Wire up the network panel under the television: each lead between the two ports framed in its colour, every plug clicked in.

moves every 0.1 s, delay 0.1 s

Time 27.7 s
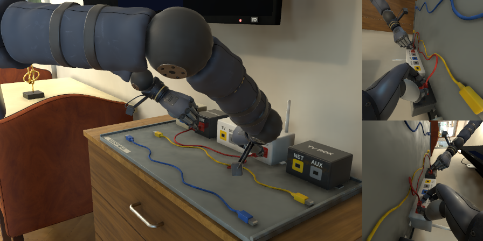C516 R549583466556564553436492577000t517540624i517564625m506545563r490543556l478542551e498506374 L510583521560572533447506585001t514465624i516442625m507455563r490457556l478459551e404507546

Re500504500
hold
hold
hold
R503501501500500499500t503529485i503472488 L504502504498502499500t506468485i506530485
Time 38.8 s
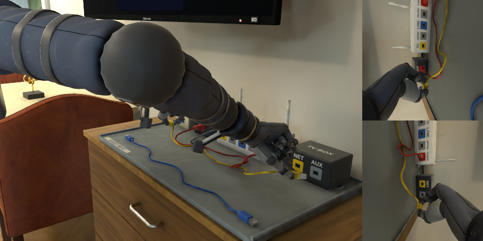C516 R558578427565571472542497591003t515534624i516559625m507544565r490541557l478541552e488511352 L494577511495571570401504489002t514466624i516442625m507456566r490459558l479460553e413534529

R494498507500482501500t503515495i502486494l500501499 L517498482500518500500
R495500508500482501500t503513496i502487495r500502499 L517500482500518500500t503484495i503514495m500499498r499499499l500499499
R496501507500482500500 L517501483499519500500l500499499
R496503507500482500500t502513496i501488496 L517502485499519500500t503481493i503517493r500498499e500494504
R497503507500482501500 L516503488500519500500t503478492i502520492e500492505
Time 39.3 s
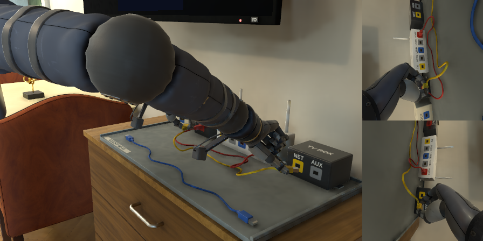C516 R555577432571571496508497600003t515534624i517558625m507545563r490543556l478542551e485509347 L504576500519571568403503524003t514466624i517441625m507455563r490458556l478458551e413532529

R498503507500483501500 L513504491500517500500t504476490i503523489r500499500e499496504
R499503507500485500500 L511504494500515500500t505473489i504526488
R502501505501488499500 L510504495499513500500t506470487i505528486
R503500503501491499500e506485512 L508503497499511500500
R501503502499492500500e503497506 L506503497500509500500t506475489i504523489
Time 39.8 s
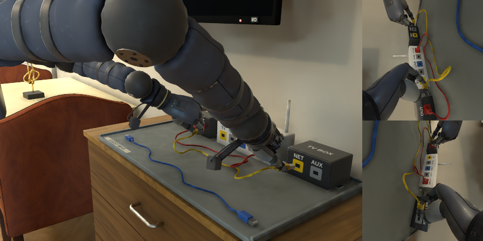C516 R555578436569570516481496598003t515534624i516559625m507545563r490543556l478542551e489499353 L511578496537571560414503550002t513465624i517442625m507455563r490457556l478458551e413530531

R499505501499491501500 L505502498500508500500t506483494i501516494m500500499r500499499
R501504501499491501500 L505503499500508500500t506487496i501512496
R503503504500489500500e506501511 L507504500500512500500
R504504506500485500500e507506513 L510506501499516500500
R505505505500484500500e507510513 L510506503499517500500t503484494i502515494m500500501
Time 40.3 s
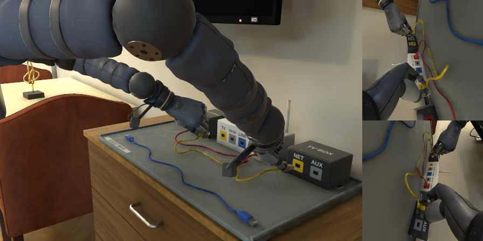C516 R556580438565571528462497593003t515534624i516559625m507545563r490543556l478542551e491498357 L515580495548571551425502566003t515466624i516441625m507455562r490456555l478458551e412528532

R506505505500485500500e507511514 L509505503500516500500t503481493i503518493
R506504504500487500500e507510515 L508504504500514500500t503478491i504521491
R506502504500490500500e506508514 L506502504500511500500t503482494i503517494
R506501504500494500500e504506510 L506501505500506500500t503487496i499513495
R506501504e504505508 L507501505
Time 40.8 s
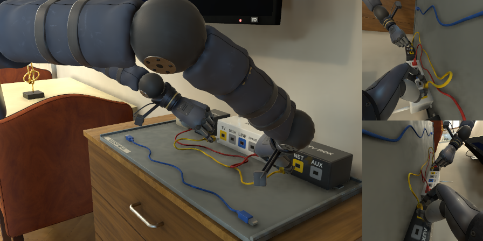C516 R559583441556571543441497581003t515534624i516559625m507545563r490543556l478542551e495503364 L520583496559571538444502583002t513465624i520442626m507455563r490456555l478458551e413521534

R505501504e502505506 L506501504499501500500t506487496
R503500503500500500500e501505502 L504500503e502497498
L501499502500500500500e503496498
hold
Lt502486495i502512495
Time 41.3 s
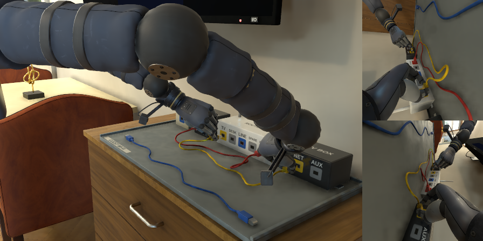C516 R561583442555571543440497580003t515534624i516559625m507545563r490543556l478542551e496505367 L523583498559572537445502584003t516466624i516442625m507455563r490456555l478458551e415518532

hold
L500500500
R502500501 L502500501501500499500
R503500502500500501500 L504500502503501498500
R503500503e501507503 L504500502
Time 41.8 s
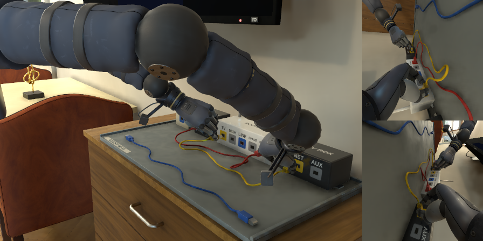C516 R562583443555571543440497580003t515534624i516559625m507545563r490543556l478542551e496506367 L523583498560571538445502584003t516466624i516441625m507455563r490456555l478458551e415518532

R503500502501501501500 L503500502t501486496
R502500501 L502500503501500500500
R502499502500500500500 L502500502
R502499502 L502499502
R502499502 L502499503t501485495i501513496
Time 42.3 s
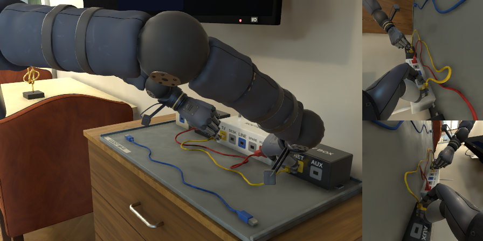C516 R563583444555572543441496581003t515534624i516559625m507545563r490543556l478542551e496508369 L525583499561569539446500584003t515466624i517442625m507455563r490456555l478458551e416518531

L502500503t502482493i502516494
R501500501 Lt502478492i503519493
Lt502476491i504522491
Lt503473489i505524489
Rt500513496 Lt503470487i505527487
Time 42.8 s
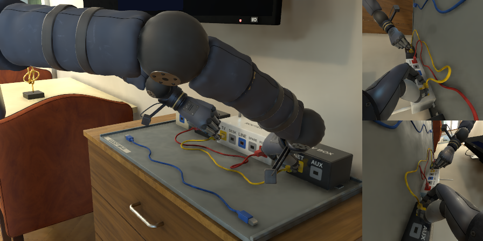C516 R563583444555572543441496581003t515534624i516559625m507545563r490543556l478542551e496508369 L525583499561569538446501584003t515466624i517442625m507455563r490456555l478458551e417517531

Li505527486
R502501501
hold
R502501501i502486495
R502501501t501517494i503483493
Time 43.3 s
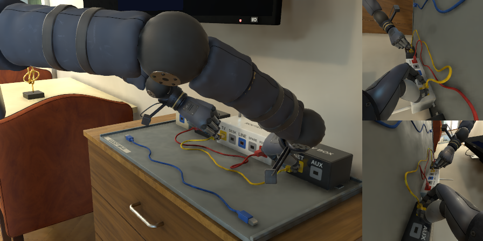C516 R563583444554572543441496581003t515534624i516559625m507545563r490543556l478542551e496508369 L525583499561569538446501584002t515466624i517443625m507455563r490456555l478458551e417517531

Rt502520493i504480492
Rt502523491i504478490
Rt503527488i504474487 L501501501499499499500
Rt503529487i502472486 L500501499498497499500
L499501498497494498500
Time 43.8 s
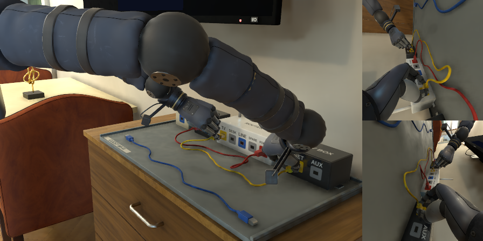C516 R564583444555572543441496581002t515535624i517558625m507545563r490543556l478542551e497508370 L525583499561569538445502584002t514466624i517443625m507455563r490456555l478458551e416518531

L497500497497493497500t505474489i503522490
L496500498497494498500t505482494i501514495m500500499
Lt506485495i501511496
L500500500500499499500t505485496
hold
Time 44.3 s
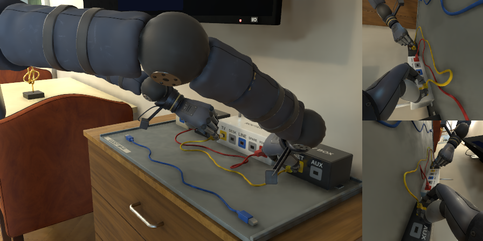C516 R564583444554572543441496581002t515535624i517558625m507545563r490543556l478542551e497508370 L523583498559569541438507578003t514466624i516442625m507455562r490456555l478458551e413527532

hold
hold
L500501502498501500500
L501501503497502500500
L502500504
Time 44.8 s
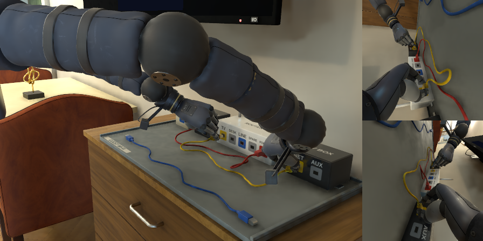C516 R564583444554572543441496581002t515535624i517558625m507545563r490543556l478542551e497508370 L523583498560570539439508579003t514466625i516442625m507455562r490456555l478458551e412527533

L502500503499501500500
L503500502
Rt505528487 L503500502
L502500502
L501500503
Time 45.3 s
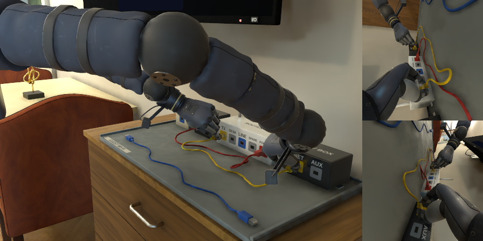C516 R564583444554572543441496581002t515535624i517558625m507545563r490543556l478542551e497508370 L525583499561570537440509580003t515466625i516442625m507455562r490456555l478458551e413525532

hold
Lt502484495i502514495m500500501
L501501502t502481493i503517493
Lt503478491i504520491
Rt505529487i505471485 L502501502500500501500t504473488i505525488r500500501
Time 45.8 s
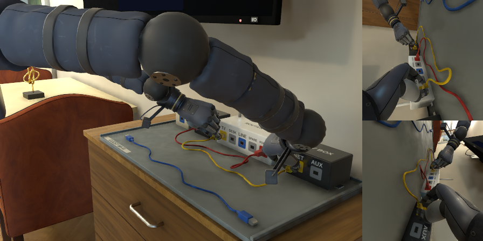C516 R564583444554572543441496581002t515535624i517558625m507545563r490543556l478542551e497508370 L525583499561570537440509580002t514466624i516442625m507455563r490456555l478458551e413525532

R504501503501500502500t505530486i505470484 L504502504503503503500t504469486i504529485
R507501504502501503500 L507502507507505504500t505468485i503530484
R507501504502501503500 L510500510507503503500
R506502503 L509501510505502502500e510486490
L507502511505503503500i505529485e509484490
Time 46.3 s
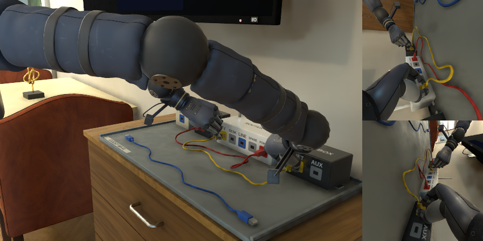C516 R564583444552573545441492581002t516535624i516558625m507545563r490543556l478542551e497509372 L526583501560570539444501583002t516465624i517442625m507455563r490456556l478458551e418517529

L505503511506506504500e509484490
L505502511505504503500e506488492
L505502511501500500500
R505502503499499499500 L504503509498496499500t501469485
R507501504497497498500 L503504506497494498500
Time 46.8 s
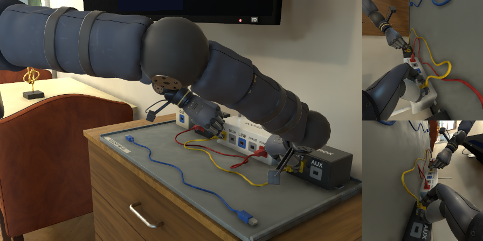C516 R564583444552572545441492580002t516535624i516558625m507545563r490543556l478542551e497510372 L527583501560570539449495586001t518464624i516441625m507455563r490456556l478458551e421511525

R509501505496496497500 L502503503496494497500t500470486
R510501507 L502503501495494496500
R510500507 L502502501496494497500
R510500506498497497500 L502502501498496498500i506531483
R511502505495493495500 Lt503472488i506530485r499500499
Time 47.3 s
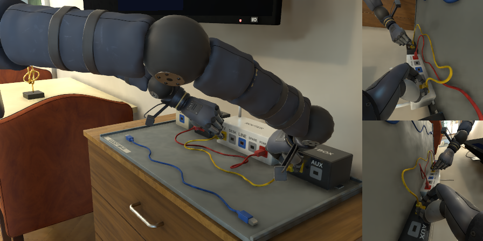C516 R566583445552573545437498577001t520536623i516559625m507545563r490543556l478542551e498509375 L527583501559570540440504580001t515464624i516441625m507455563r490456556l478458551e417519529

R510502505497496496500 Lt502480492i504522490m500500499
R509501506500501499500e500507503 Lt501487496i503515495l500500499
R509502506502503501500 Lt501485495i503517494
R509502505 Lt502481493i504520492
Lt502481493i503519492l501500500
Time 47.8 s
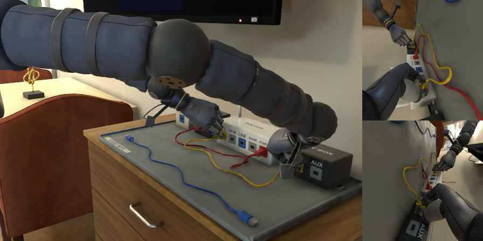C516 R566583446551573545433501575000t522537623i516560625m507545563r490543556l478542551e498510377 L527583501559570541440504580003t514466624i516441625m507455562r489457555l478458550e417521529

R508502505500501499500 L502502502t501486495i501515494
Lt501483494i501518492
R507502504 Lm500500501l500500501
R505501503503504501500t497527488i506469485 Lt502479492i504521491
R503501501505507503500t497522491i504475489 Lt503476490i505524489
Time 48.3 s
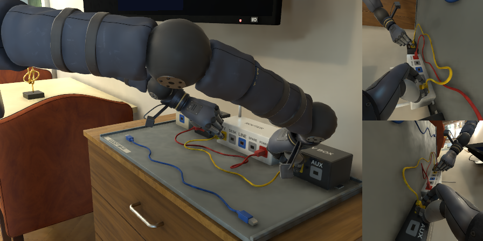C516 R566583446552573545434501575000t522537623i516560625m507545563r490543556l478542551e498510377 L527583501559570540440504580002t514466624i516442625m507455562r489457555l478458550e417521529

R502501501504506503500t499509497i502490497 Lt503473489i504527487
R501500501503505502500t501500500i500501500 Lt503470487i505529485
R500501501t501499500i499502500 Lt504469486i506531484
R499501500t501498500i499502500
R494503497502501496500
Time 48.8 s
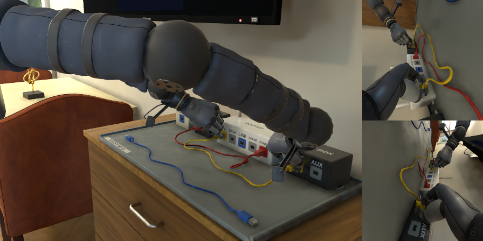C516 R566583446553572544440494580004t522535623i516562626m507545563r490543556l478542551e497511373 L527583501559570540440505580002t514465624i516442625m507455563r489456555l478458551e416521529

R489504493503503491500t501499499 L502501502
R487504492503503491500
R489503494502502492500t493499501i500496500m500498511r500497510l501497509
R493502498501501495500i500494500
R497501499t494500502i500494500 L501501502
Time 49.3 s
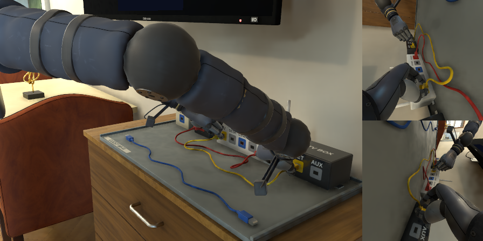C516 R561584442564563544443499582005t519533623i516561626m507543569r490540561l479539556e493511362 L527583501559570540440504580002t514466624i516442625m507455563r489456555l478458551e417521529

R500500500500500499500t498503501i501493500
R500501500t499504500i501494500
Rt500506499i501494499
Rt500506499i500497499
Rt501511497i502487496r500500499l500500499
R503500502t502522492i504476490m500500497r500500497l500500497
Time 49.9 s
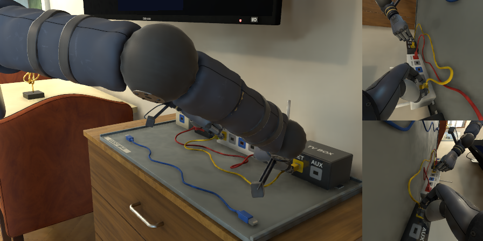C516 R560584442565562544443500582000t515536625i516554626m507543574r490540566l479539560e492511360 L527583501559570540440505580002t514465624i516442625m507455563r489456555l478458551e417521529

R506499505t504531485i507466482l501500497 L500500501499499500500
R508499505t504532485m500500497r500500497
R509498506i506468482m500500497r500500497l501501497 L501501501
R509498506m500500497
R509500507m500500497r500500497l500500498
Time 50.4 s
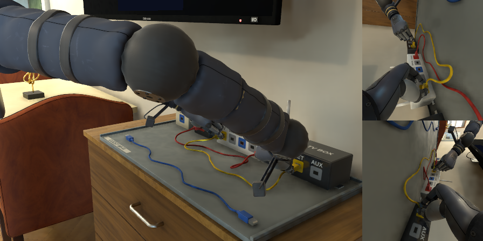C516 R561584442564563544443500582000t516537624i517552626m507543570r490540562l479539556e493511361 L527583501559570540439505579002t514465624i516442625m507455563r489456555l478458551e416522529

R509501507t502525489i505474487m500500497r500500497l500500498 L501502501
R510501506t501520492i503480490m500500497r500501498
Rt500514495i502485494m500501498l500501499 L501501501500500500500
Rt499510497i501490496m500501500r499502500l500501500
Rt498508498i499492497m500500503r499501502l500500502
